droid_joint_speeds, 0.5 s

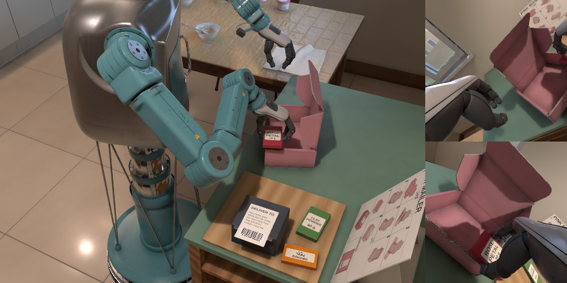R joints 49 28 -72 122 14 -97 76, 419 -76 905, 2 0 -100, 100 -1 2, 50, tips 15 11 124, 21 76 125, 4 76 125. L joints 57 56 -63 136 35 -81 62, 432 185 991, 7 -1 -100, -98 18 -7, 22, tips 16 -28 124, 21 -66 125, 5 -65 125. Torso joints 345. Base. Camera 345 -1098 1780, -8 74 -66, 100 9 -2

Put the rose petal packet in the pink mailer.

[0.13, -0.71, -0.06, -0.81, -0.09, 0.08, -0.02, 0.63, 0.000, 0.000, 0.000, 0.000, 0.000, 0.000, 0.000, 0.000, 0.000, 0.00, 0.00, 0.00, 0.00, 0.00, 0.00, 0.00, 0.77, 0.000, 0.000, 0.000, 0.000, 0.000, 0.000, 0.000, 0.000, 0.000, -0.001, 0.000, 0.000, 0.000]
